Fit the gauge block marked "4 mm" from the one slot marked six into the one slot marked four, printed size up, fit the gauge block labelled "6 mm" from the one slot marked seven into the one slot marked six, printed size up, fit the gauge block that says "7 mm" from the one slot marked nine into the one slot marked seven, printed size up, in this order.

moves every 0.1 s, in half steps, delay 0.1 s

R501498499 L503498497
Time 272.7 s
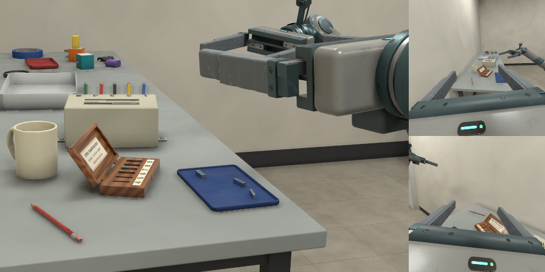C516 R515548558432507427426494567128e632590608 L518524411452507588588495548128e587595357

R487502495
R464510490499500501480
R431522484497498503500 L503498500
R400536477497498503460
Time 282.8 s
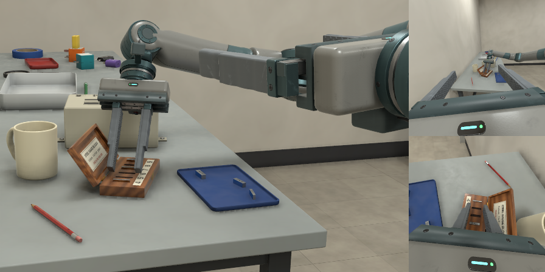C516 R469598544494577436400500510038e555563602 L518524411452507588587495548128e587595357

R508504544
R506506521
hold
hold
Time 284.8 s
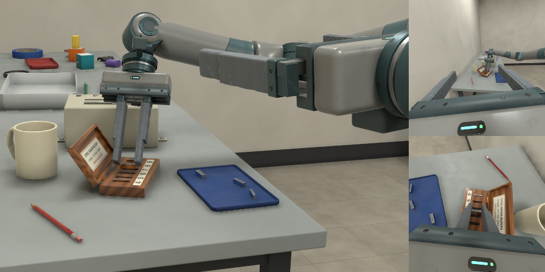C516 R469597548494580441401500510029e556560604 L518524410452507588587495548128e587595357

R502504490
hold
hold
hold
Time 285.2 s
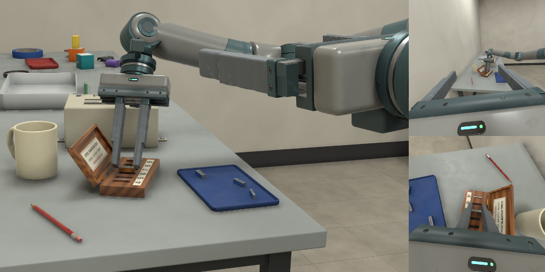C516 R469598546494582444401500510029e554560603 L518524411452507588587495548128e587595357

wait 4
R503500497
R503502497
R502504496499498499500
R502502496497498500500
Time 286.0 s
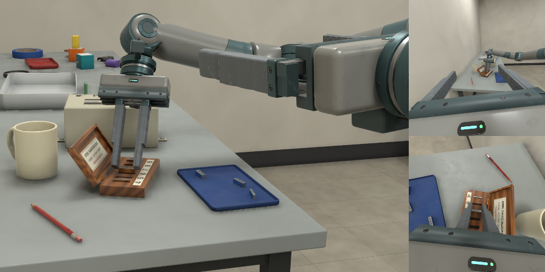C516 R469598546494582444401500510029e555560603 L518524411452507588587495548128e587595357

R503500497493500501500
R501502499489500502500
R503504500487500501500
R503506500487500501500
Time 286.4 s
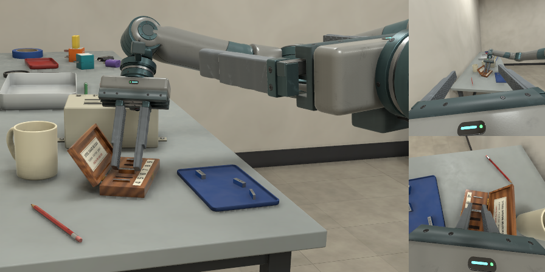C516 R469599546494580440400500510029e555561603 L518524411452507588587495548128e587595357

hold
hold
hold
hold
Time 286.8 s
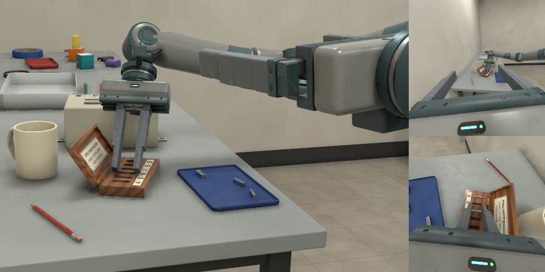C516 R469599546494577436400500510029e556562603 L518524410452507588587495548128e587595357

R501500499500500500510
R501500499500500500509
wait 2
R502496509
R505488526
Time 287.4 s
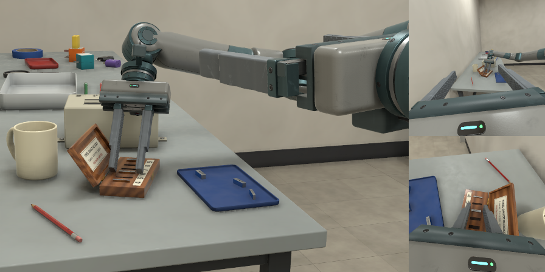C516 R469599546494577436400500510038e556562603 L518524410452507588587495548128e587595357

R509486551
R511486577
R512494584
R511500580
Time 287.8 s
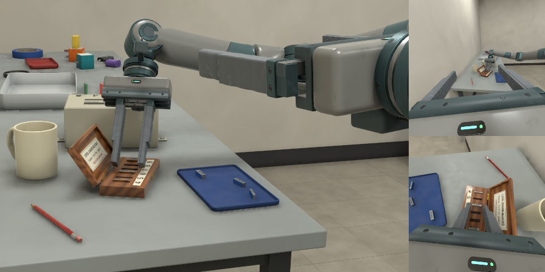C516 R470598551494577436400500510038e558560605 L518524411452507588587495548128e587595357

R509504557
R506504533
hold
hold
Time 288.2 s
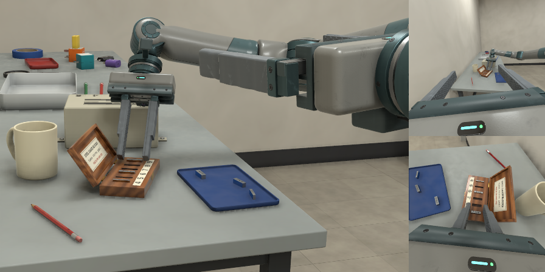C516 R471599563494577436400500510038e560558607 L518524411452507588587495548128e587595357

R503500500
hold
hold
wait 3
R503496497500500500462
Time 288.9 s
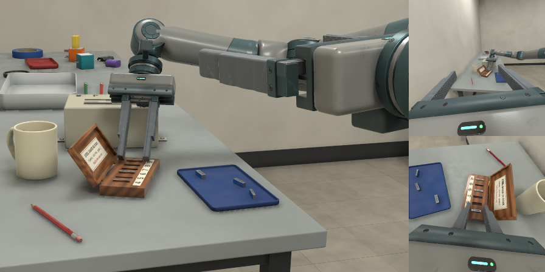C516 R471599564494577436400500510038e560558607 L518524411452507588587495548128e587595357

hold
hold
hold
R503492500
R503484500
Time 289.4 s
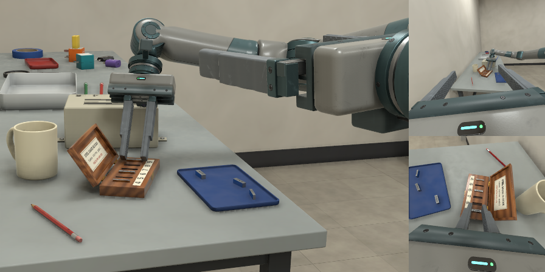C516 R471599564494577436400500510029e560558607 L518524411452507588587495548128e587595357

R502478493503500500500
R501480480506500500500
R500486465508502500500
R498492448511500500500
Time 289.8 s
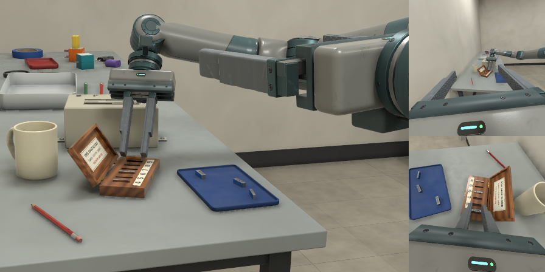C516 R471597563494578437400500510029e559557607 L518524411452507588587495548128e587595357

R498496442511500500500
R497498446510500499500
R497502459
R500504476
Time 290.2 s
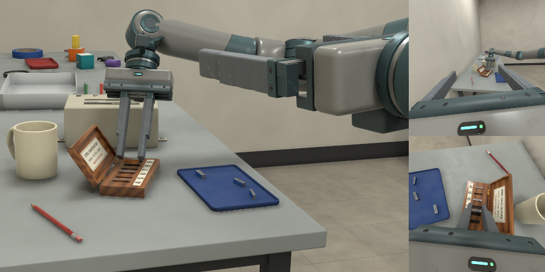C516 R470596555494581442401500510029e557558605 L518524410452507588587495548128e587595357

hold
hold
hold
R503498497501500501500
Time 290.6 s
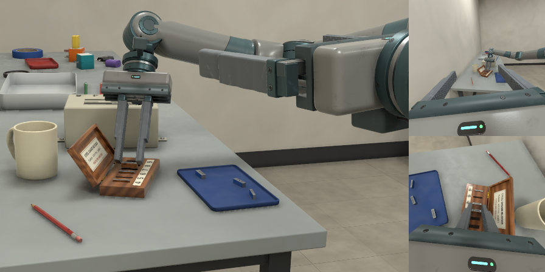C516 R470597552494582443401500510029e556559604 L518524411452507588587495548128e587595357

hold
hold
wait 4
R503500500
R503502500499500499500
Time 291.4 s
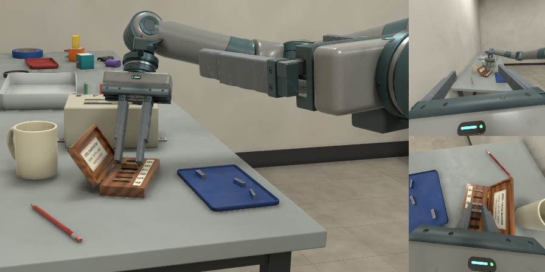C516 R470598552494582444401500510029e556559605 L518524410452507588587495548128e587595357

R501504499
R502502496497500500500
R502502496493500501500
R503500500489500502500
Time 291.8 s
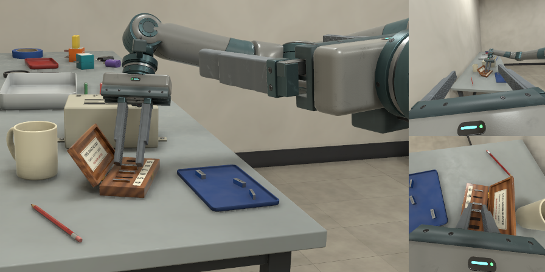C516 R470598552494582443401500510029e556559604 L518524411452507588587495548128e587595357

R503504500486500502500
R503506500489500502500
R503504500493500501500
R503500500
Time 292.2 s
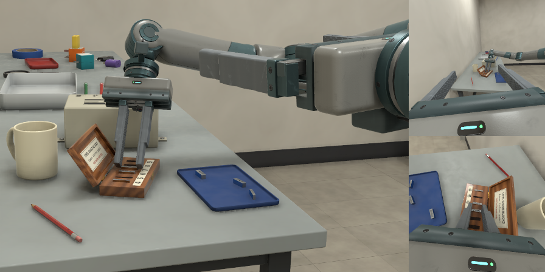C516 R470599552494578437401500510029e558561605 L518524411452507588587495548128e587595357

hold
hold
hold
R501498499500500500510
R501498499500500500509
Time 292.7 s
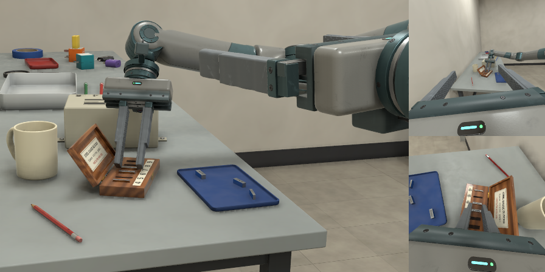C516 R470599552494577436401500510029e558561605 L518524410452507588587495548128e587595357

hold
hold
R503492500
R503482497
R504464499500504500500
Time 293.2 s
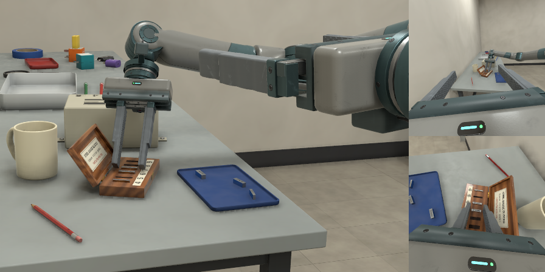C516 R470599552494577436401500510038e558561605 L518524411452507588587495548128e587595357

R509446498500508500500
R514434498500518500523
R520426498500528500500
R526426498500536500540e557440553
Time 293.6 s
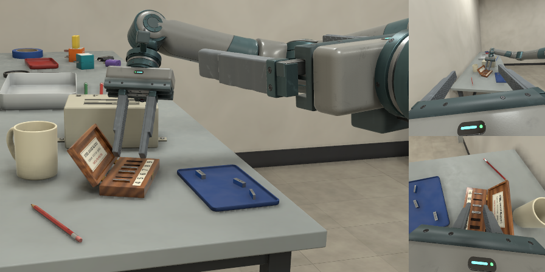C516 R470593552491577437401500514043e559558607 L518524410452507588587495548128e587595357

R531424498500542500535
R536430497500540500540
R538436495499534501531
R540444493499526501500e560360545
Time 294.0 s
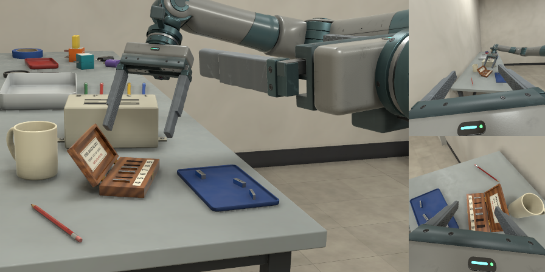C516 R474582552479577440406500533111e569546616 L518524411452507588588495548128e587595357

R541446492499522501500e555318531
R546446493500518500500
R547448495500514500500
R538462497
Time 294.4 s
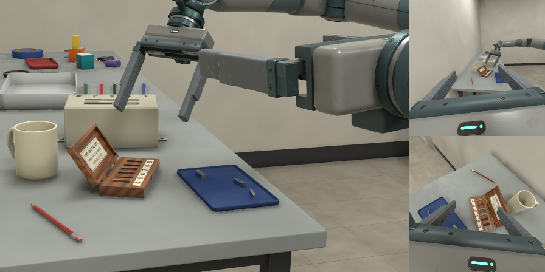C516 R480573551469577445412500548127e579519623 L518524411452507588587495548128e587595357

R523478501
hold
hold
hold
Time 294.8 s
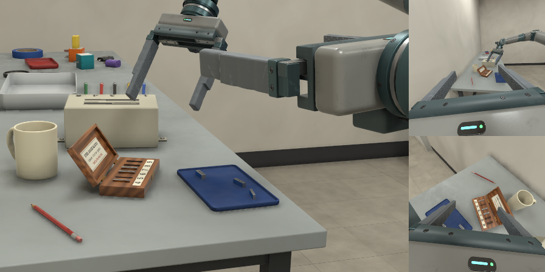C516 R485568551467577446414500551127e584507622 L518524410452507588587495548128e587595357

R504496499
hold
hold
hold
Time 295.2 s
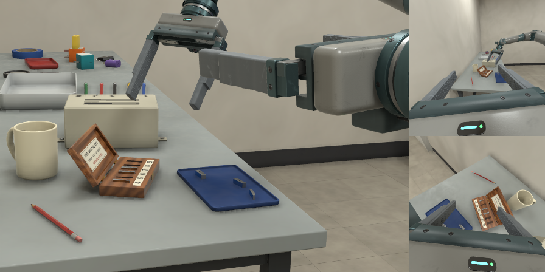C516 R485568551467577446414500551127e584506622 L518524411452507588587495548128e587595357

hold
hold
hold
hold
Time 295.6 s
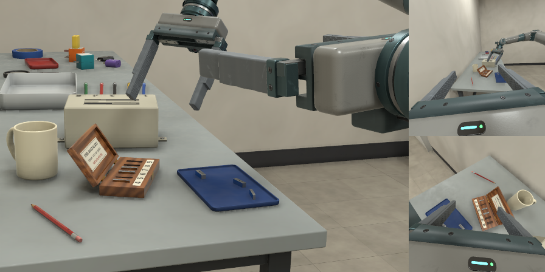C516 R485568551467577446414500551127e584506622 L518524411452507588587495548128e587595357

done
